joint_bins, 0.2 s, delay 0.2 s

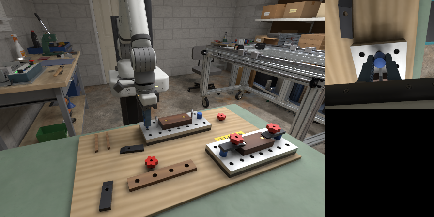R joints 1 32 116 0 32 86, 532 -12 77, -1 0 -100, -100 -5 1, 21. Torso joints 577. Base. Camera 1048 -112 404, -84 26 -47, 30 95 -1

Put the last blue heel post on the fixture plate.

128 130 128 128 126 128 0 128 128 128 128
